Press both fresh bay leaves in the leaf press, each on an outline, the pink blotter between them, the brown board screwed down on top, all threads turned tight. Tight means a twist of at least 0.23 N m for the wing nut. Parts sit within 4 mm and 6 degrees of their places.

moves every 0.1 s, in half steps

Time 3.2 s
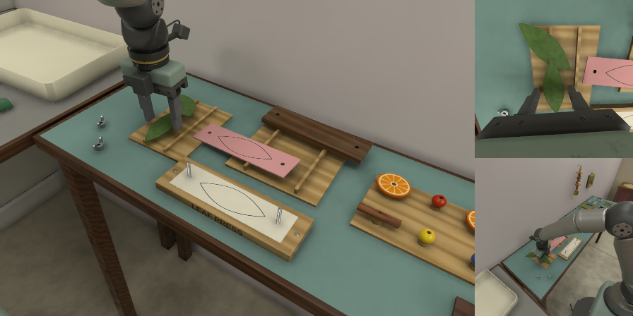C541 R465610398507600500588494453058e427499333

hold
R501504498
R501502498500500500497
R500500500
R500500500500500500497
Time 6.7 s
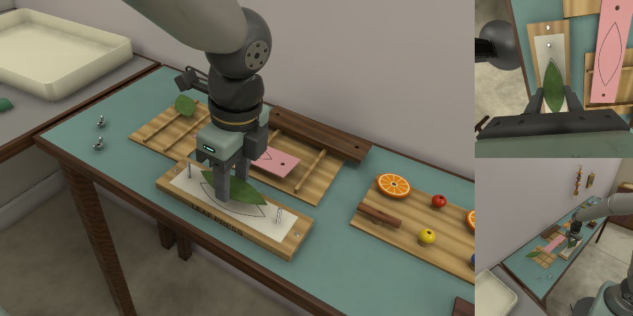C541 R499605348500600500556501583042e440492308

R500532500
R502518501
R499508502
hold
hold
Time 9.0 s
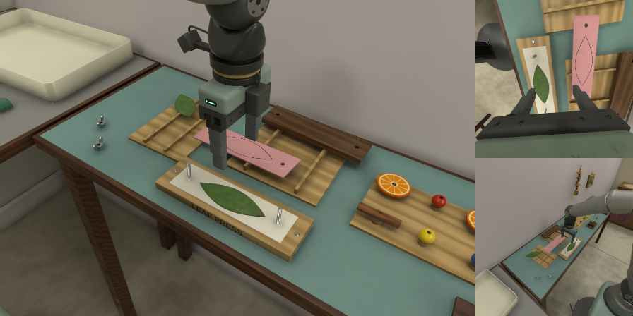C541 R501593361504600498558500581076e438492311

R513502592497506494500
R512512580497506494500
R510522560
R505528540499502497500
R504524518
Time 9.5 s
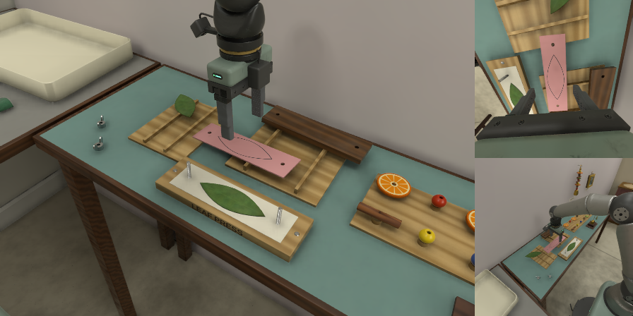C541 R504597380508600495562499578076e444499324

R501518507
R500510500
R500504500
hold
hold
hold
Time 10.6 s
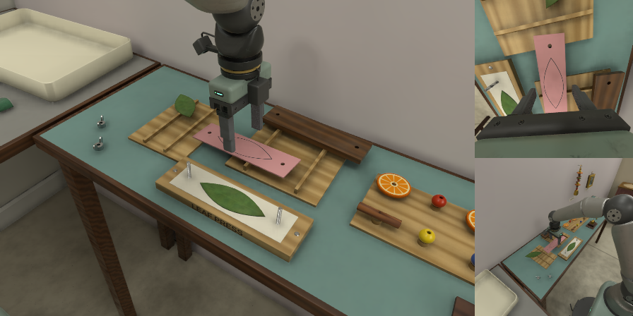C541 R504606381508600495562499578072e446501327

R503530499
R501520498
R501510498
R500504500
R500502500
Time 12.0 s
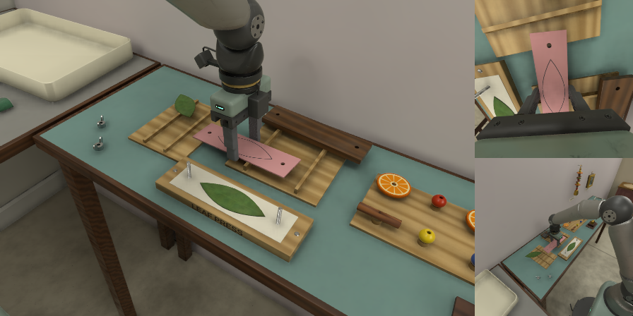C541 R505611381508600495562499578057e448503329

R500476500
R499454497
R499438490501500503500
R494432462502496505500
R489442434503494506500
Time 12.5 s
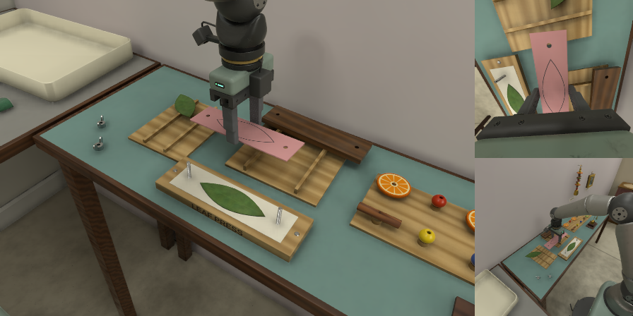C541 R504598377506600496561500579058e444498322

R484464413503494506500
R482486405503494506500
R484502411503494506500
R487510421503494506500
R491522442
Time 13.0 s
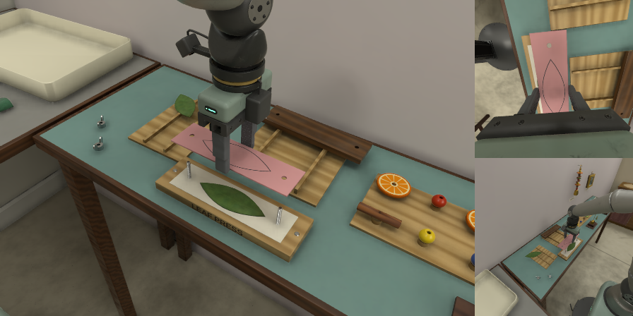C541 R500594353501600500556499583057e437490306

R494528462
R496526482
R499518493
R500510500
hold
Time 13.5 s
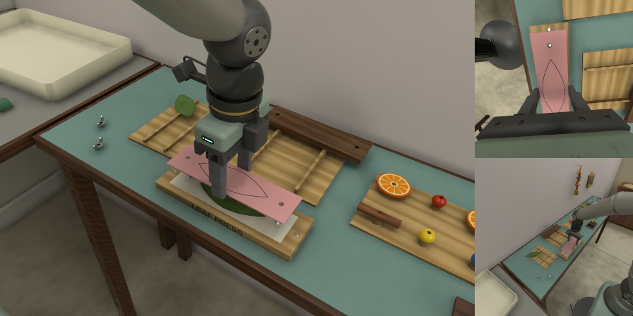C541 R499600348500600500556500583057e438490305

hold
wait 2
R502504501
R502508501
hold
R497504501
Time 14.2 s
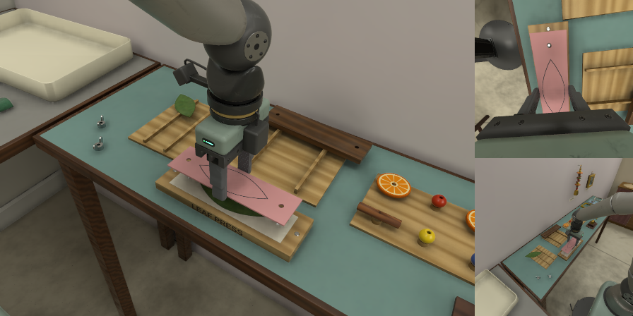C541 R499601348500600500556500583057e438491306

R498504499
hold
R501502498
R503502499
R502504501
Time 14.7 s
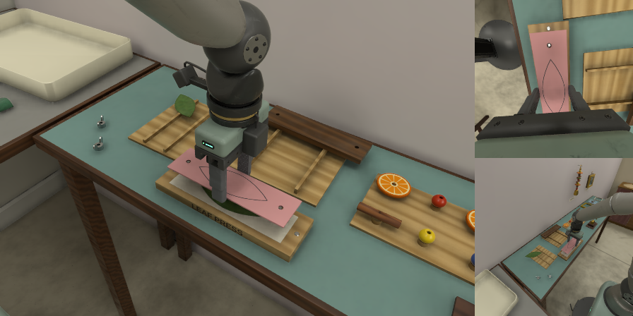C541 R499602348500600500556500583057e439491306

R499504502
R499510502
R500516500
R500520500
R498522499
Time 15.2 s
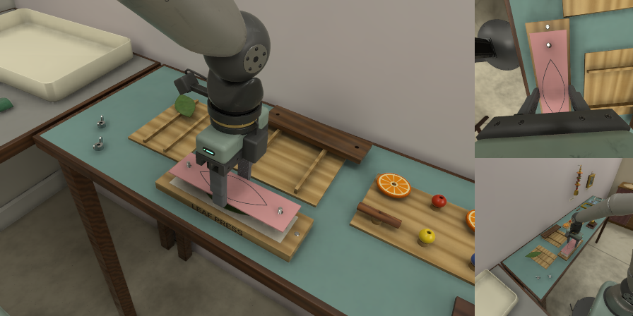C541 R499605348500600500556500583057e440491307

R500522500e506506515
R500520500
R500514500
R501508498
R500504500
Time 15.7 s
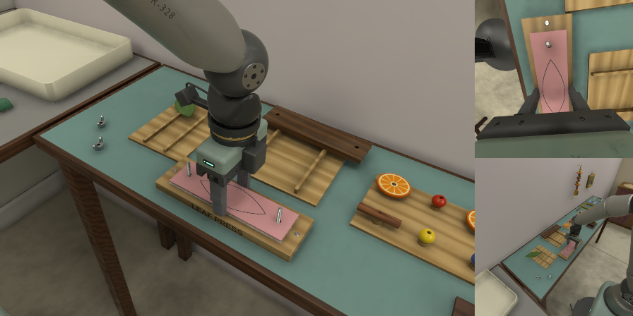C541 R499610348500600500556500583057e442493310

hold
hold
R500502500500500500510
hold
hold
hold
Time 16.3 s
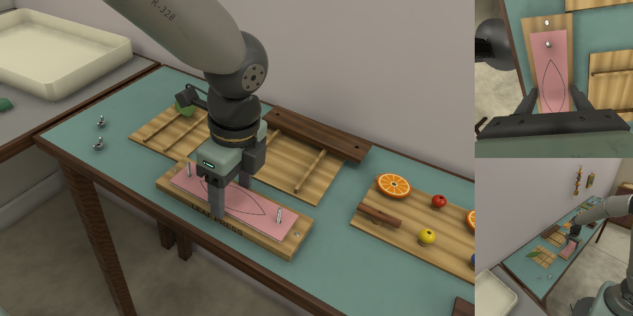C541 R499610348500600500556500583067e442493310

R500494500
R500482500
R498464503
R498442508500502500500
R491434529498508499500
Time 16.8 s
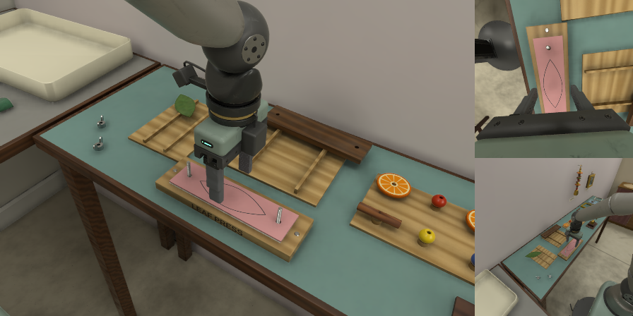C541 R499600350501600500557500582067e438491307

R477442558496518495500
R467460584495526493494
R463480594496530491500
R461496598496530491500
R460500599497530489500
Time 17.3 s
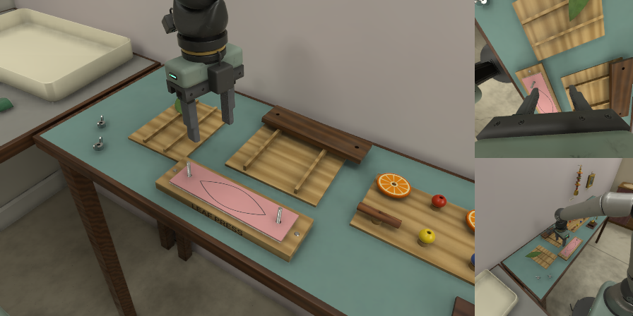C541 R489593374508600495576498565061e434492314

R460500599499530490500
R461500598499530490500
R461502598499532490500
R460502599500532488500
R462506596500528488500
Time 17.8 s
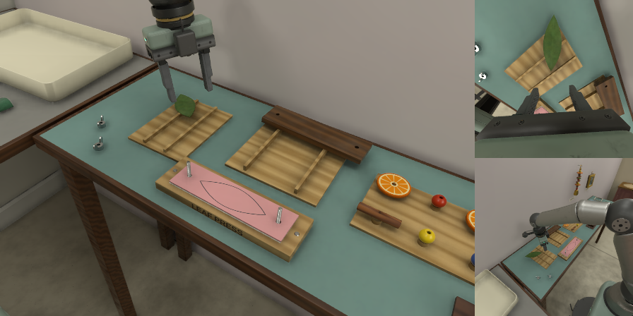C541 R478593401516598490591490540061e432499331

R465514591500524491500
R473526572501518494500
R480538548500510496500
R490538526
R496528511
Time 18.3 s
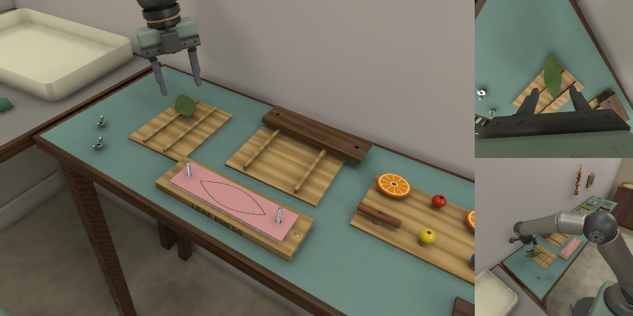C541 R473601416519597487594486530061e430509346

R499516502
hold
hold
hold
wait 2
R504512497500500500497
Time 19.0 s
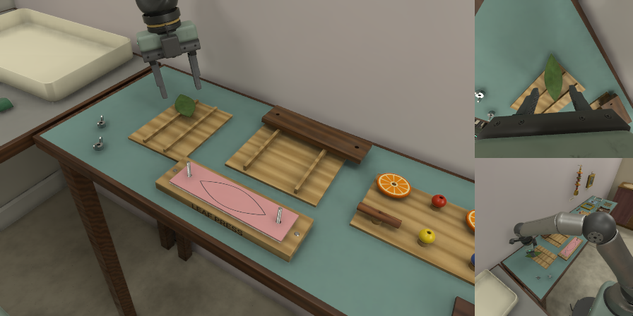C541 R473603416519597488594486530061e430509346

R506524497500502500496
R506532497
R505534496
R505528496e495506509
R504516497
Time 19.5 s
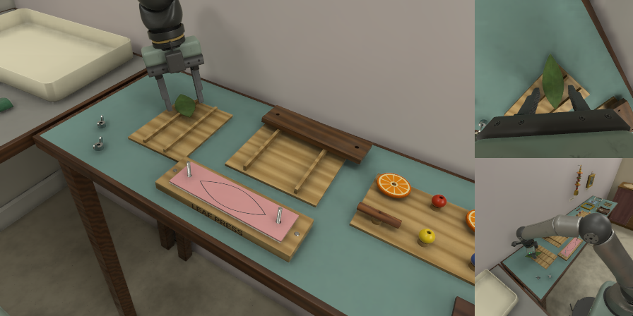C541 R474610414518597487595486529057e431511349

R500508500
hold
R500500500
R500500500501500498497
hold
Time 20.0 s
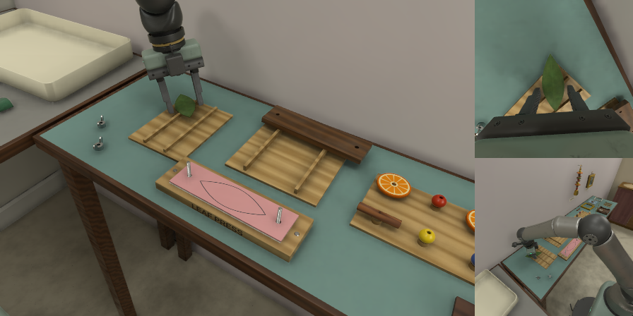C541 R474611414519597488595485529054e430512349

R500500500500500500497
hold
R500500500500500500497
hold
R500500500500500500497
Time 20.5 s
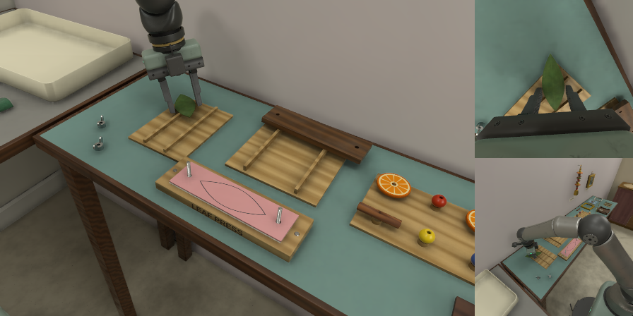C541 R474611414519597488595485529045e430511349

hold
R500500500500500500497
hold
hold
hold
R500490500
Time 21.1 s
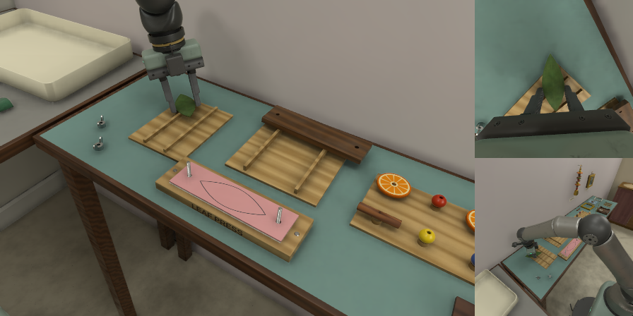C541 R474611414519597488595485529042e430511349

R500474500
R502450497
R505434487501496503500
R516434459501486507500
R527444431500478509500
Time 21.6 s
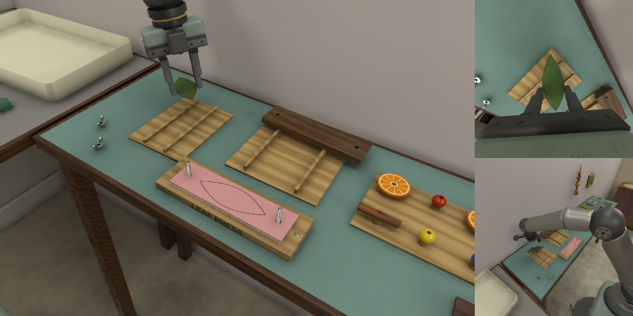C541 R477596408517598489593488536042e431505341

R535464412500472509500
R538484404500470512500
R540496401500470512500
R540498401501470510500
R539500402503468511500
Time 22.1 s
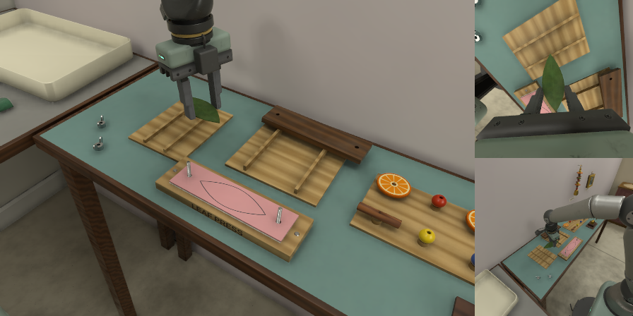C541 R487593382509599495580496561042e434494321

R540500401503468511500
R540500401501470510500
R538502400501470510500
R539508402504472509500
R536518410503476506500
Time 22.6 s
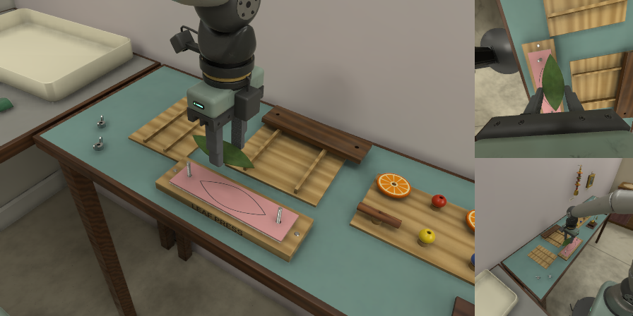C541 R498594354501600500560500580042e436490307

R525536434503484504500
R515552460
R507554483
R503548495
R500534500
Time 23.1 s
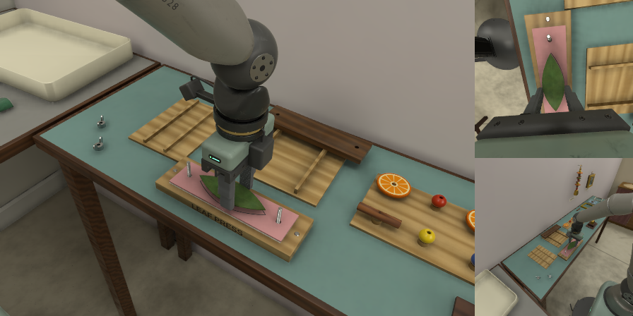C541 R501607347500600500556500583042e441492307

R500518500
R500508500
hold
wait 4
R502500501500498500500
hold
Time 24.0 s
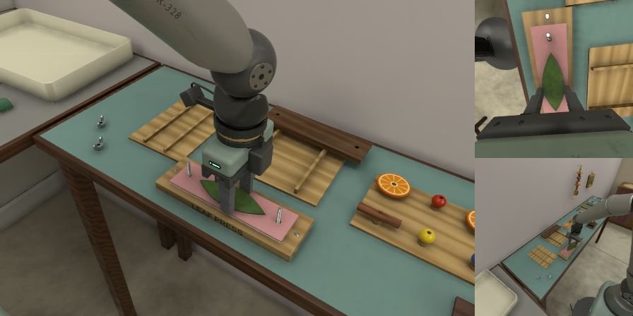C541 R501609347500600500556500583042e443492308

R500500500500500500510
hold
hold
hold
hold
R500490500
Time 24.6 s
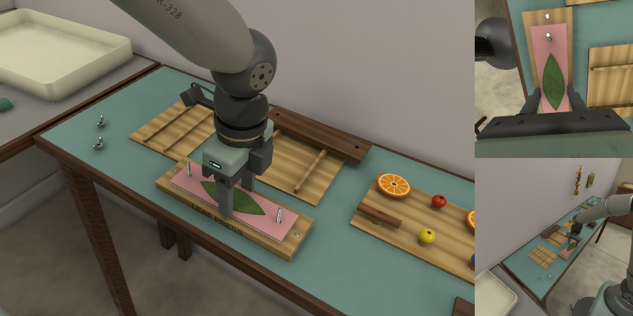C541 R501608347500600500556500583052e443492308

R501478503
R504458505
R511444513
R527444533
R547454556500502500524
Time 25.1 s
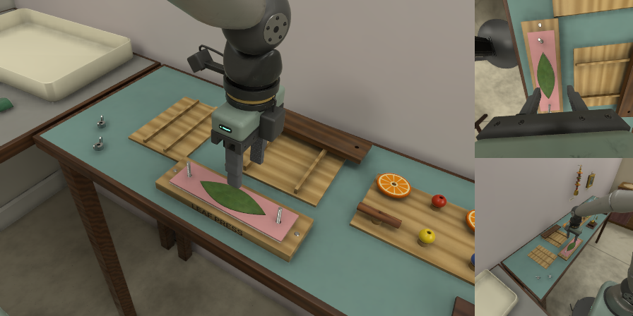C541 R506596352500600500556500583052e440491307

R559472570
R564486575500502500500
R566496578500504500500e551544561
R566500578
R564502577500502500500
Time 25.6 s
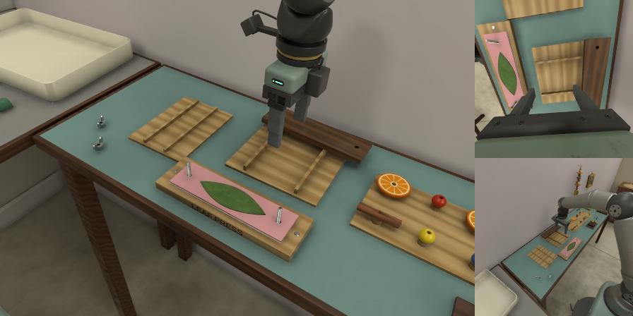C541 R523593373500600500558500582076e454502321

R565502576
R561504571501502498500
R556508563501502498500
R544512552
R532518536
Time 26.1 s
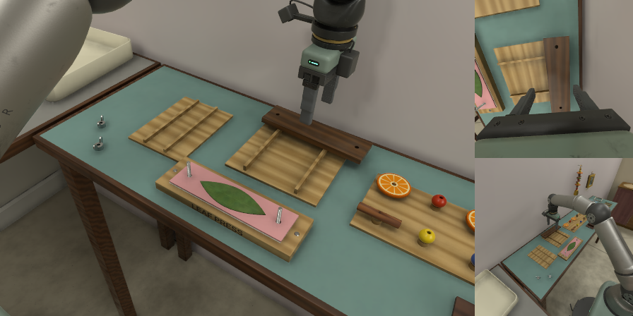C541 R538595390500600499559501581076e468519334

R517518519
R505516507
R499508502
R500504500
hold
hold
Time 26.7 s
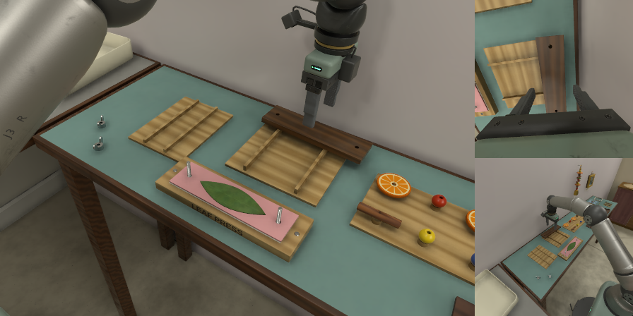C541 R540598391500600500559500581076e470523336

hold
R500508500500500500496
R500518500
R500530500
R500536500
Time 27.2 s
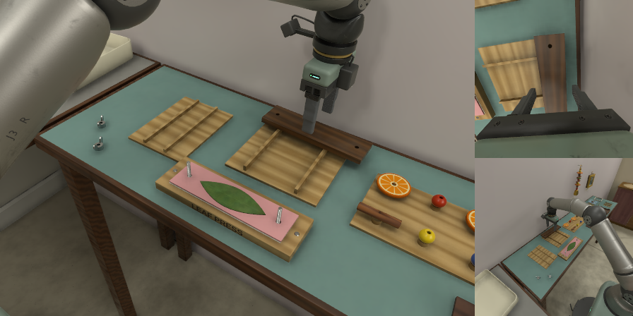C541 R540603391500600500559500581072e470524336

R500536500
R500530500
R500520500
R500510500
R500504500
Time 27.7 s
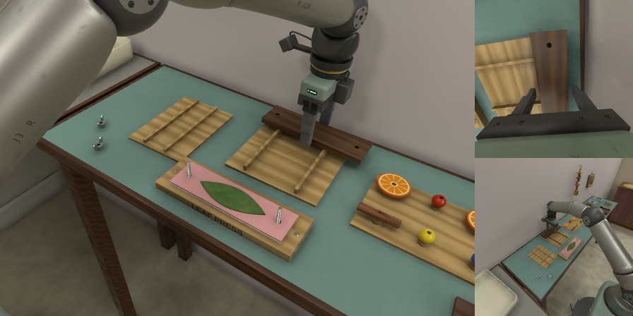C541 R540609391500600500559500581072e471525337

R500502500
R500502500500500500480
hold
hold
hold
hold
R500500500500500500493
R500500500500500500504
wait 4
R500490500
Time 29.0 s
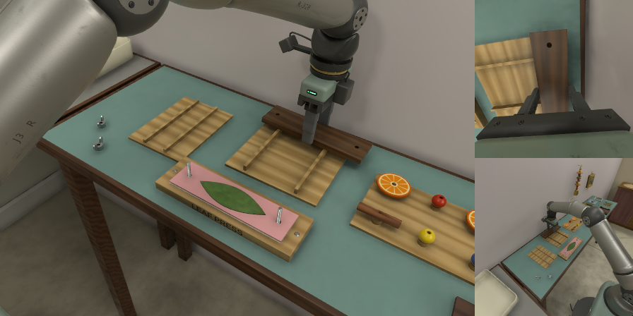C541 R540609391500600500559500581057e471525337

R498476499
R497452496
R491436491
R468438466
R447452443e446424458
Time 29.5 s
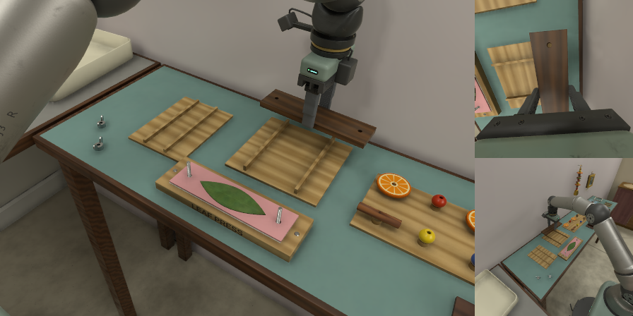C541 R536597388500600500559500581057e467518333

R434470429500498500500e438422451
R429488426
R428496423499498502500
R428498423499496502500
R428500423
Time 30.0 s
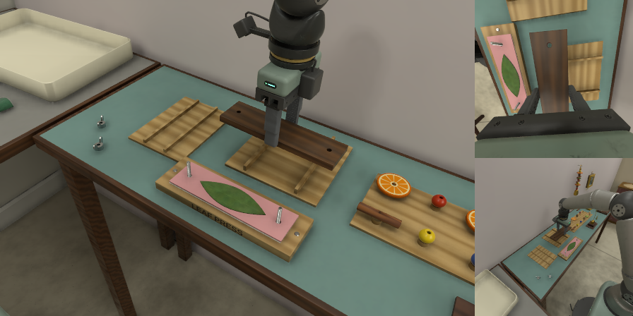C541 R517593368500600500557500582057e450499318

R430500424
R438502431499498502500
R446508440
R456514455
R469520469
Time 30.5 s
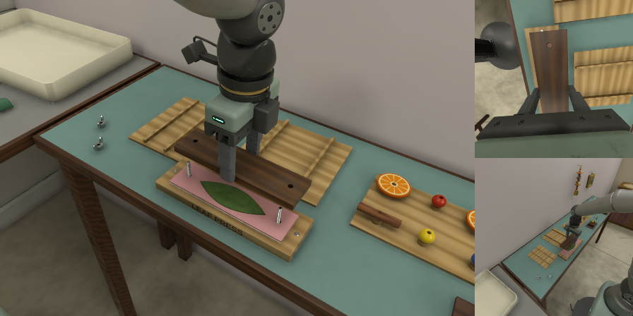C541 R501595350500600500556500583057e438490305

R486520483
R497514494
R498508499
hold
hold
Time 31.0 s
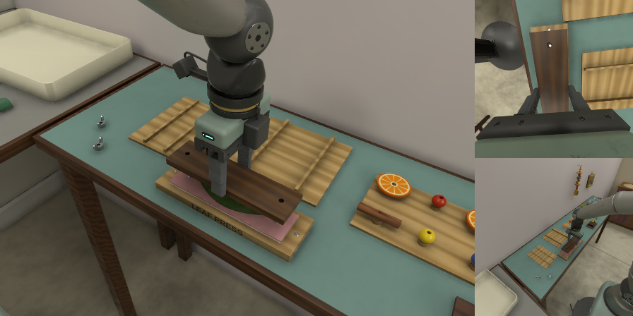C541 R499598348500600500556500583057e437490305

hold
hold
R502502501501498498500
R503506504
R501506503
R498504499
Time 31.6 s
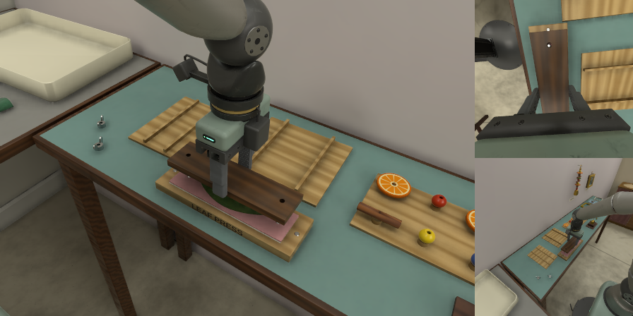C541 R499600349500600500555500583057e438490305

hold
R501502498
hold
R503502499
R502502501
